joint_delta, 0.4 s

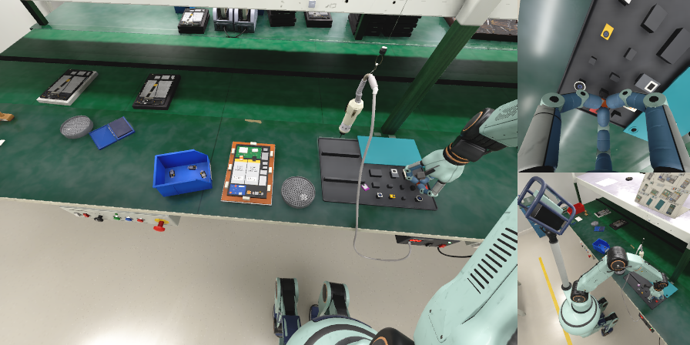R joints 31 29 98 9 44 -37, 422 -265 38, 0 0 -100, 100 0 0, 9, tips 0 -12 132, 11 6 132, -11 6 132. Torso joints 160. Base. Head 5 58. Camera 50 216 636, 53 5 -85, 9 -100 0

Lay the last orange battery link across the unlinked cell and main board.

R493420569497509510491t500501500i497499498m504499497 B500500500
